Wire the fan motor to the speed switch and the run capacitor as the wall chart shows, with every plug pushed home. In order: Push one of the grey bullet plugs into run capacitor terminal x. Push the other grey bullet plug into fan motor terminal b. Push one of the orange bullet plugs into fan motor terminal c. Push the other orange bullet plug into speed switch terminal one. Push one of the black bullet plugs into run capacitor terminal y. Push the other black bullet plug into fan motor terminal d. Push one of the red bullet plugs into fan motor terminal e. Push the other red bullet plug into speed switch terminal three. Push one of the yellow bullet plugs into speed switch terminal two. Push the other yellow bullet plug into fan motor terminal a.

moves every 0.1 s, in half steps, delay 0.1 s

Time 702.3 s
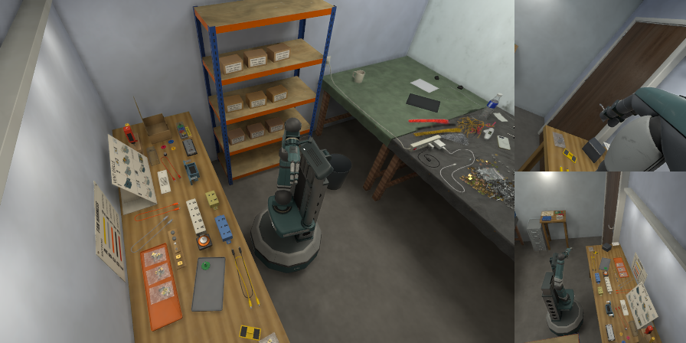C548 R540726444500588452488452413096t515488623i521606624m504606625e543775532

hold
R500498500
R500494500e500494500
R500486500e499486502
R500480500e501478503
R500474500e499472502
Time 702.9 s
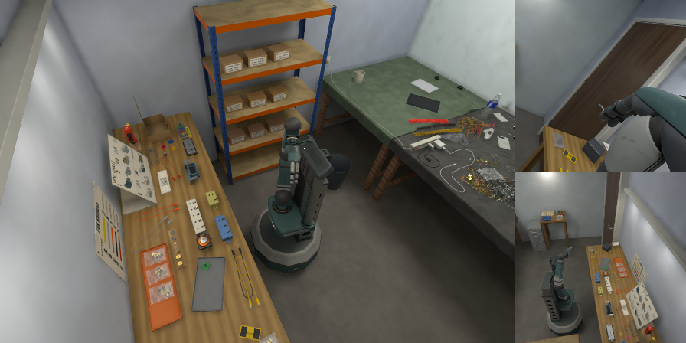C548 R540724444500588452488452413096t515488623i521606624m504606625e543772532

R500468500e499466502
R500460500e500460500
R500454500e499456497
R500450500e499454491
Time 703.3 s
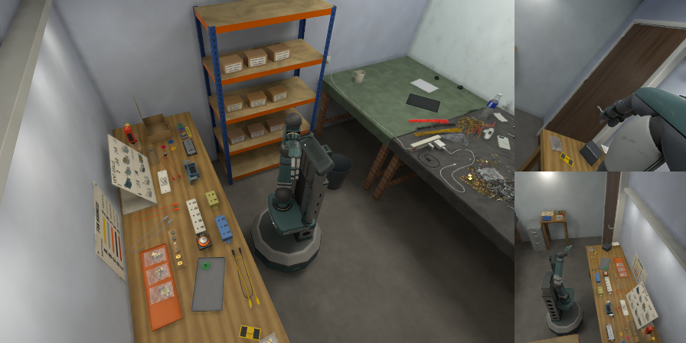C548 R540716444500588452488452413096t515488623i521606624m504606625e543764531

R500448500e498454487
R500452500e499456491
R500454500e499456496
R499456502e500458500
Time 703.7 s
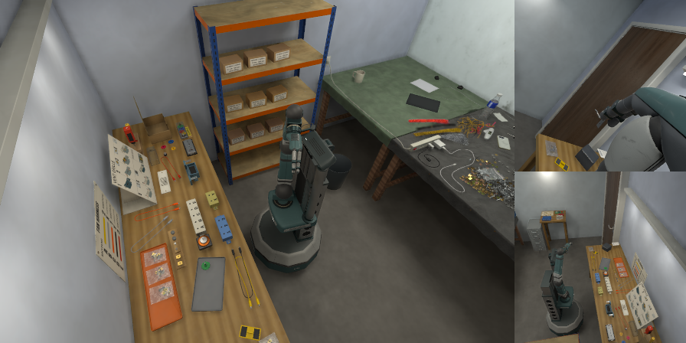C548 R540705444500588452488452413096t515488623i521606624m504606625e543754529

R500458500e499458502
R500458500e499458502
R500456500e500458500
R500458500e501458503
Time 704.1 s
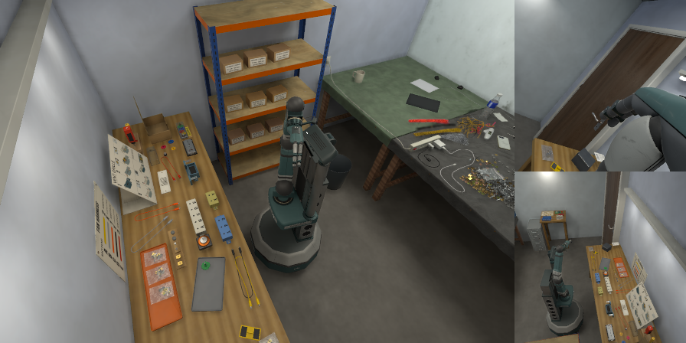C548 R540696444500588452488452413096t515488623i521606624m504606625e543745529

R500458500e499458502
R500460500e501458504
R500458500e500458500
R499456502e500458500
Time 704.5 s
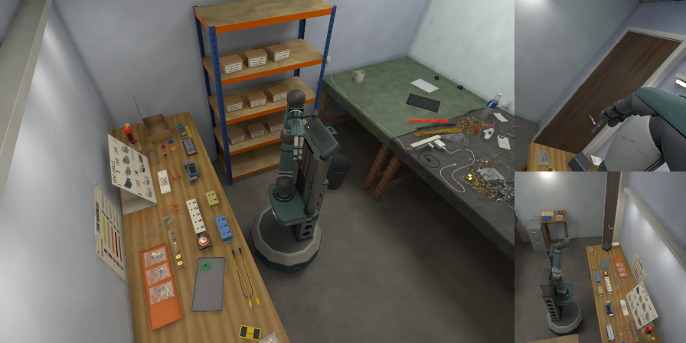C548 R540687444500588452488452413096t515488623i521606624m504606625e543736529

R500454500e499456496
R500456500e500458500
R500460500e501458503
R500460500e501460504
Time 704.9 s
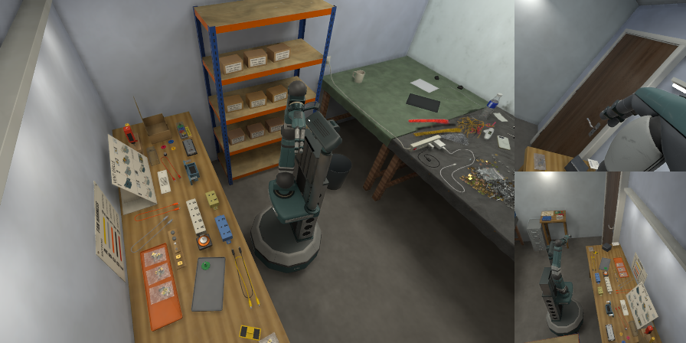C548 R540678444500588452488452413096t515488623i521606624m504606625e543727529

R500460500e501458503
R500456500e501458498
R500456500e501458498
R500458500e499458502
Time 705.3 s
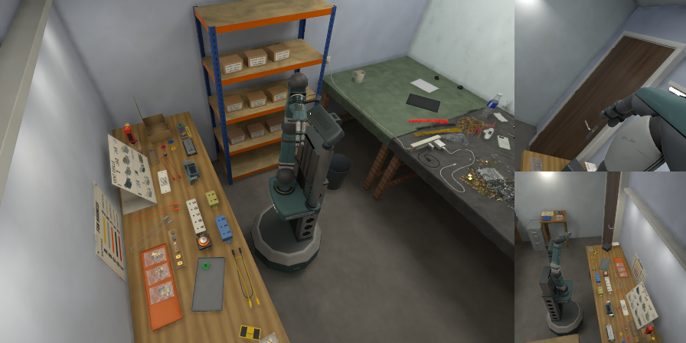C548 R540669444500588452488452413096t515488623i521606624m504606625e543718529

R500458500e500458500
R499458502e500458500
R500460500e501460504
R500460500e501458503
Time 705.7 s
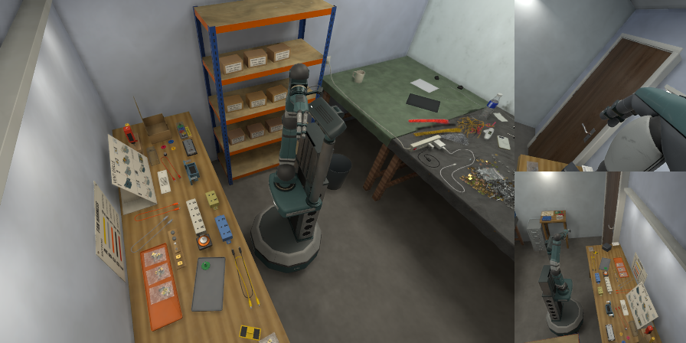C548 R540659444500588452488452413096t515488623i521606624m504606625e543709529

R500456500e501458498
R500456500e501458498
R500458500e500458500
R500458500e499458502
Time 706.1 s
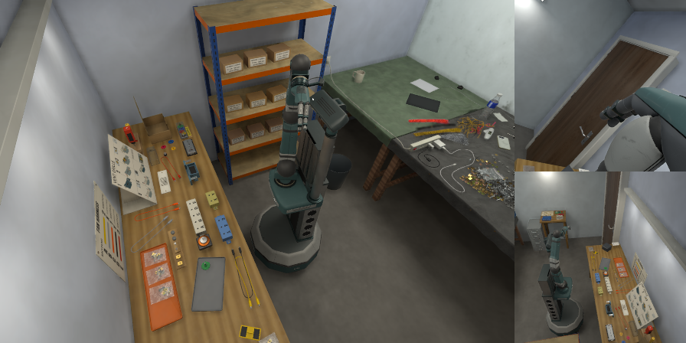C548 R540651444500588452488452413096t515488623i521606624m504606625e543700529

R500458500e500458500
R500460500e501458503
R500460500e501458504
R500456500e500456500
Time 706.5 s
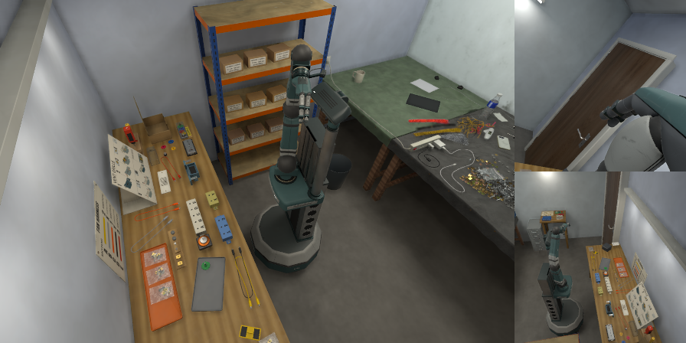C548 R540642444500588452488452413096t515488623i521606624m504606625e543691530

R500456500e500456500
R500456500e500458500
R499458502e501458503
R499462502e501460509
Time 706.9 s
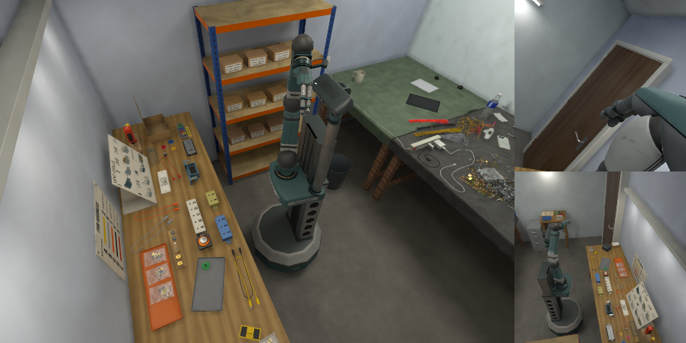C548 R540632444500588452488452413096t515488623i521606624m504606625e543682530

R500470500e502462518
R500476500e501470515
R500482500e501480504
R500488500e501490498
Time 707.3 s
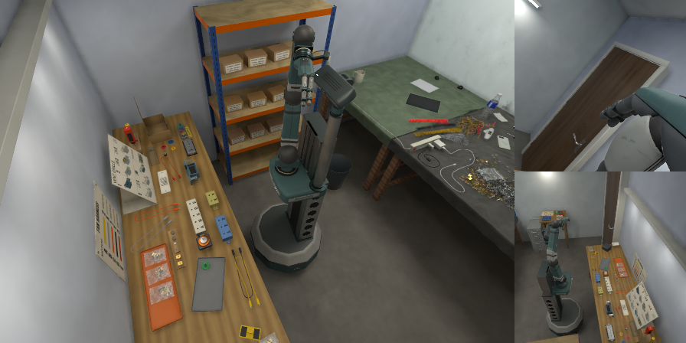C548 R540627444500588452488452413096t515488623i521606624m504606625e543675532

hold
hold
hold
E494512
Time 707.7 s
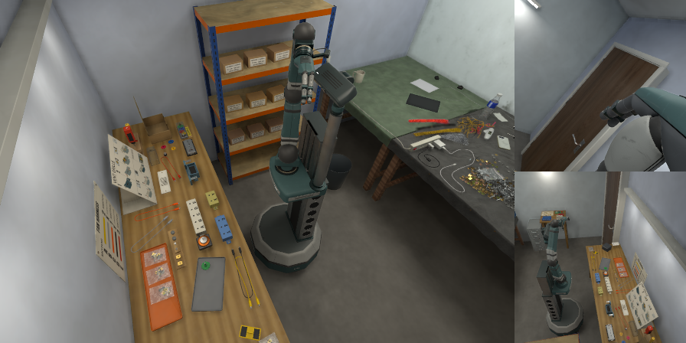C548 R540626444500588452488452413096t515488623i521606624m504606625e543675532

R500500500 E480537
E465566
E456583
E459578
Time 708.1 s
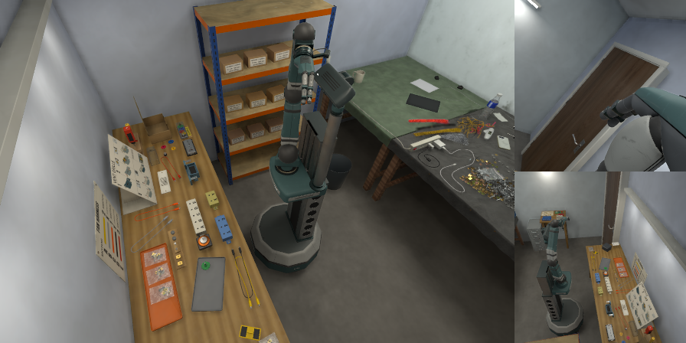C548 R540626444500588452488452413096t515488623i521606624m504606625e543675532

E472553
hold
hold
hold
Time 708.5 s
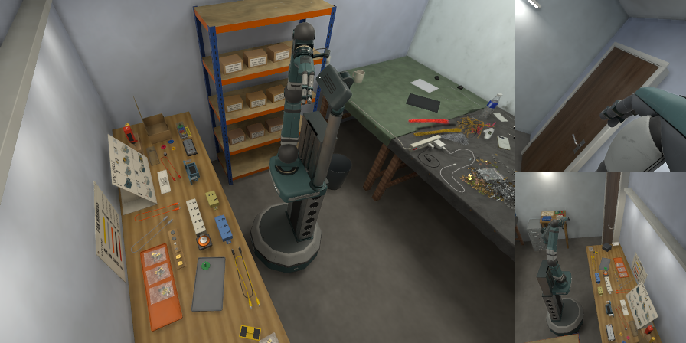C548 R540626444500588452488452413096t515488623i521606624m504606625e543675532

hold
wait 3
R500494500e500494498
R500484500e500484500
R500472500e500472500
